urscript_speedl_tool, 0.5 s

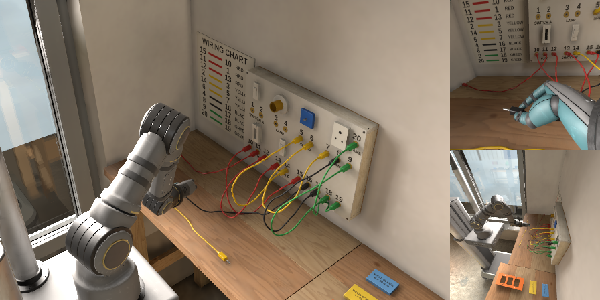R -133 937 1149, -27 66 70, 91 -5 41, 1, tips 13 30 104, 13 49 105, 6 37 55. Base. Camera 993, 0 57 82, 100 0 0

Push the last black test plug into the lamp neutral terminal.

speedl(in_tool([-0.020, -0.033, -0.170, -0.65, -0.57, 0.28]), a=5)
rq_move(254)
set_thumb([0.004, 0.009, -0.006])
set_index([0.003, -0.009, -0.005])
set_middle([0.000, 0.002, -0.003])
set_base([0.000, 0.000, 0.000])
